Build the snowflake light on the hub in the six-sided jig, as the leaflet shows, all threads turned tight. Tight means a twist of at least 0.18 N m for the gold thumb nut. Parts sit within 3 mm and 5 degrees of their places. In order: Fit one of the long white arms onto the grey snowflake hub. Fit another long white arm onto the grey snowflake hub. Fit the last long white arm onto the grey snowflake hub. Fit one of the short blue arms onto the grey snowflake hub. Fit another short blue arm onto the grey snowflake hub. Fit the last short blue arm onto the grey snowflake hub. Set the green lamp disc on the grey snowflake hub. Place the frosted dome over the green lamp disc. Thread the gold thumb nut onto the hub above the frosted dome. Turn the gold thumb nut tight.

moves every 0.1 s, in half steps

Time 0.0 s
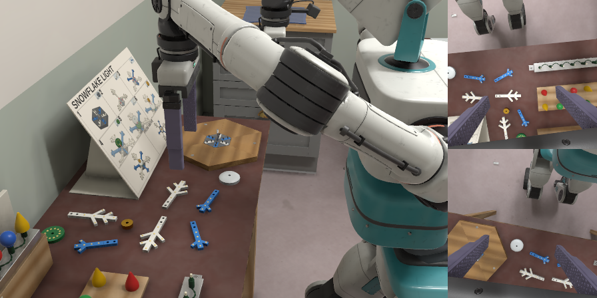C531 R528618508500600500490500401128e578543563 L482611431500600500490500400128e523555370

hold
B500500497
B500500490
B500500481
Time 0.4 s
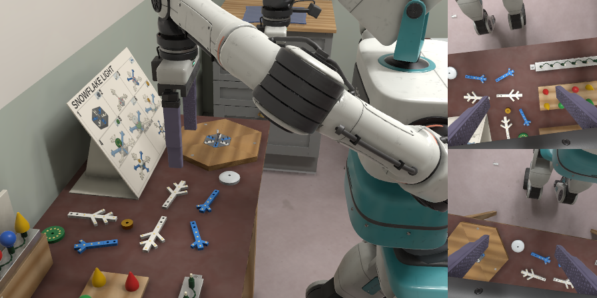C531 R530618509500600500488500401128e580543563 L481611433500600500488500401128e522555371

B500500472
L501500503 B500500462
R502500501 B500500454
B500500447
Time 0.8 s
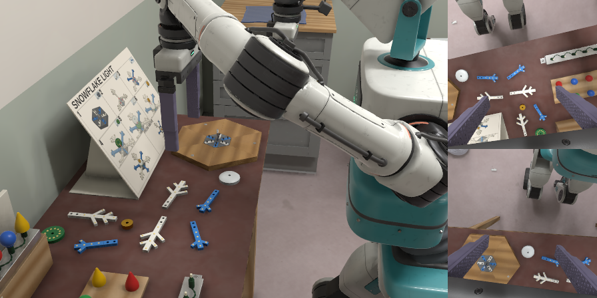C531 R536618516500600500478500403128e593543565 L480611446500600500478500402128e514555380

B500500440
B500500434
L499500502 B500500429
R502500501 B500500425
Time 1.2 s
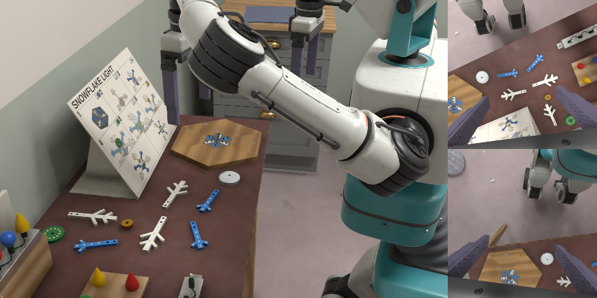C531 R553618530500600500456500410128e616543565 L482611475500600500456500410128e501555400

B500500423
B500500422
B500500421
B500500422
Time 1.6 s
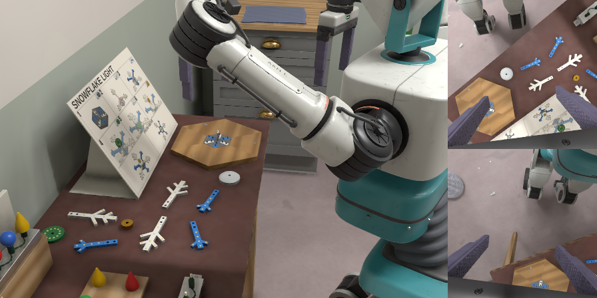C531 R571618539500600500438500422128e643543558 L490611500500600500438500422128e492555426

B500500424
B500500428
B500500432
B500500437
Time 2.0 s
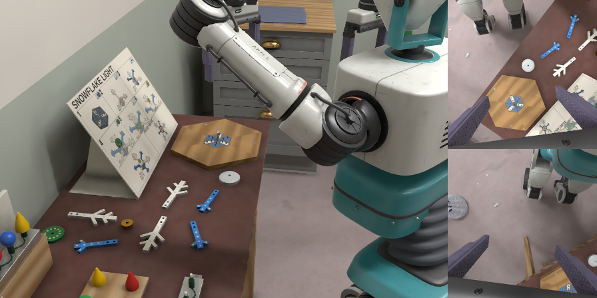C531 R594618544500600500420500440128e667543546 L506611526500600500420500440128e489555451

B500500443
B500500451
B500500459
R497500501 L498500499 B500500468
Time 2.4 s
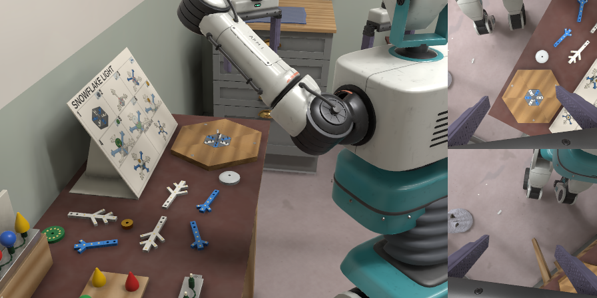C531 R606618544500600500413500451128e681543535 L517611538500600500413500451128e491555469

B500500477
L498500499 B500500486
L499500497 B502500494
B511500499
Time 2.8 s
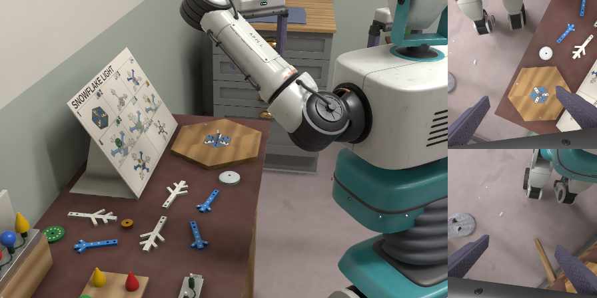C531 R611618544500600500411500455128e684543531 L521611542500600500411500455128e491555474

B525500501
B540500501
B548500500
L498502503 B547500500
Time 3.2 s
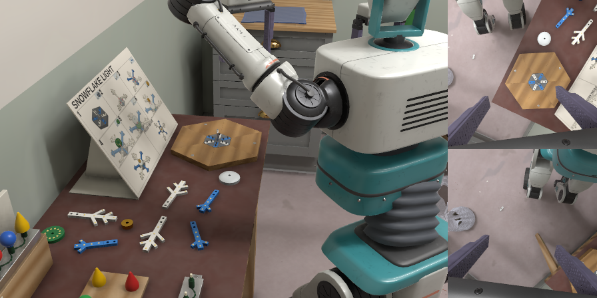C531 R602619560500600500411500455128e677543545 L512611558500600500411500455128e484555488

B539500500
B525500500
B508500502
B499500511
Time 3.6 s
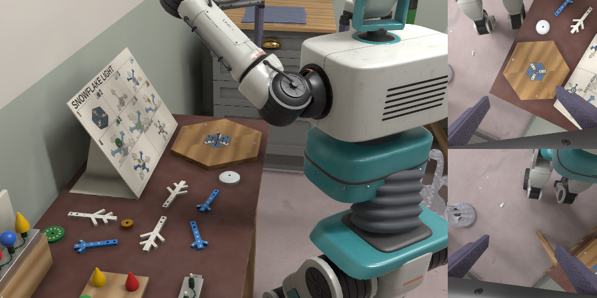C531 R597619569500600500411500454128e671543556 L507611566500600499411500454128e479556498

B497500525
R497500501 B499500541
L494502501 B500500554
R497500501 B501500562
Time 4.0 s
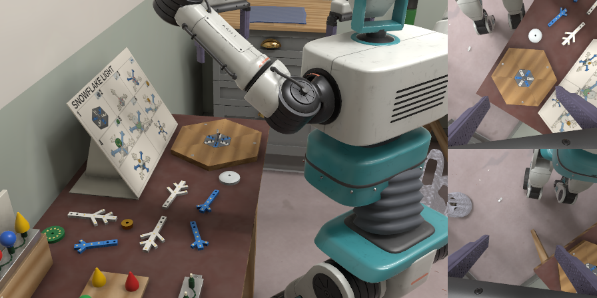C531 R585619568500600500418500443128e662543565 L496611553500600500418500442128e477555484

L499500497 B501500567
R498500499 B500500567
B500500564
B500500556
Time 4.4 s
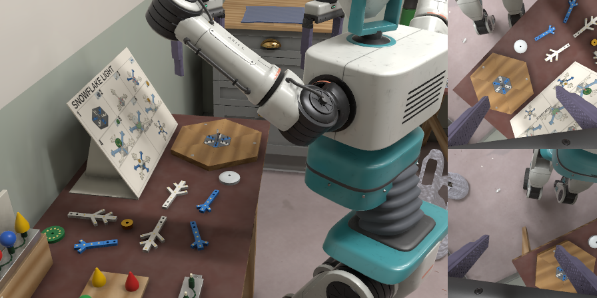C531 R566619565500600500431500427128e641542577 L482611532500600500432500427128e477556461

B500500546
R502500501 B500500532
L502500501 B500500516
R503500502 L502500504
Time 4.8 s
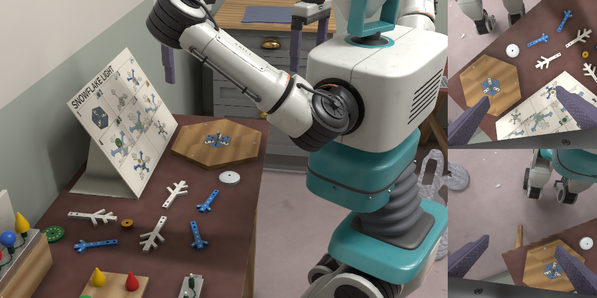C531 R558618563500600500438500422128e631543582 L478611523500600500438500422128e479556449

hold
hold
hold
L498502496500500500460
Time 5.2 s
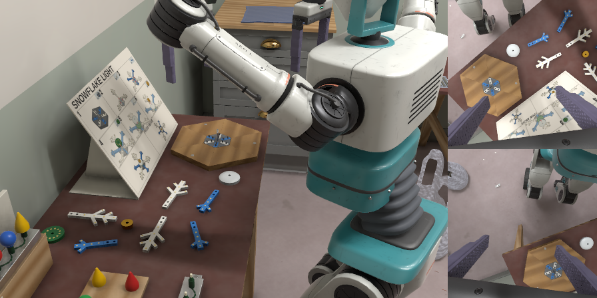C531 R559619563500600500437500422128e631543582 L478611524500600500437500422128e480556450

L495512482500498500460
L488524464500496500460
L481538440500494500500
L474548422500492500460
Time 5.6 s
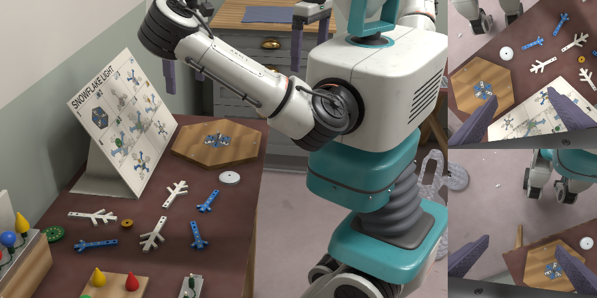C531 R559619563500600500437500422128e631543582 L475617514500600500440500420089e477558442

L470556410500490500460e482530410
L470560407500488500460e489532405
L469560404498486499460
L469560404498484499460
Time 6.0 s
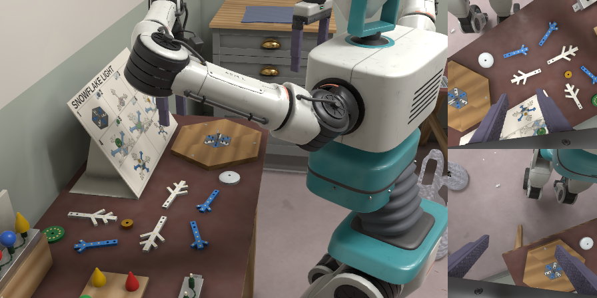C531 R559619563500600500437500422128e631543582 L468631493500600500449500414048e474566421

L469560404498484499500
L469560404500484500500
L467562403500484500500
L466562405497484501500e527552420
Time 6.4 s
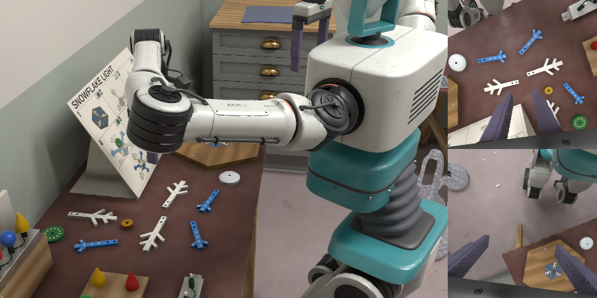C531 R559618563500600500437500422128e631543582 L462643474500600501458501409036e476580400

L462562407497484501500
L455562419500484500500
L433562445498484499500
L411560476497486501500
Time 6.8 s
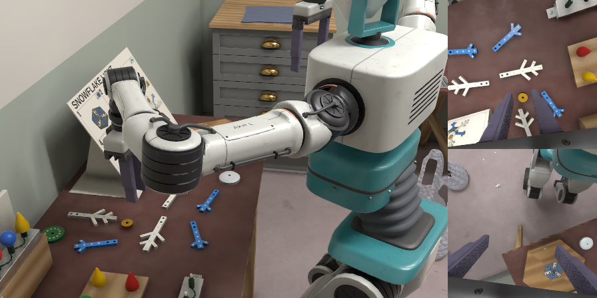C531 R559618563500600500437500422128e631543582 L448658456501600500471501404036e482590388

L401550510499486502500
L397542534499486502500
L396538547499486502500
L399536549501488503500
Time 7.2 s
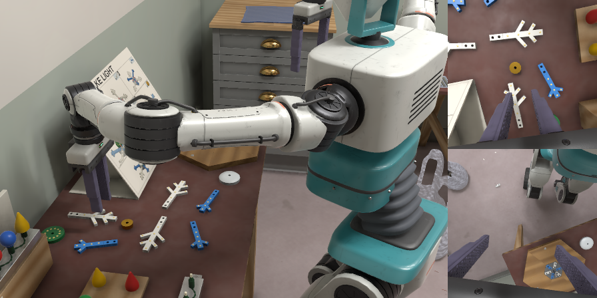C531 R559618563500600500437500422128e631543582 L426668463501600499482500402036e473587403

L409534546501490503500
L425532540501492503500
L450528530
L473522520502498504500
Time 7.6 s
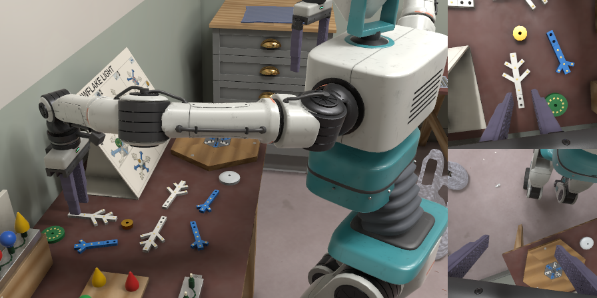C531 R559619563500600500437500422128e631543582 L413675468501600499486499401036e467590420

L488512511
hold
hold
L499500502500500500500
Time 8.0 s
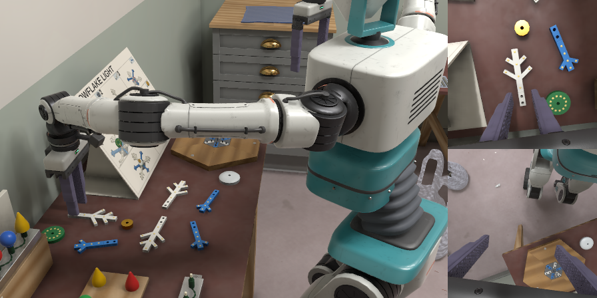C531 R559619563500600500437500422128e631543582 L411676470500600500487500401036e467591422

L499500502
hold
hold
hold
L501514503
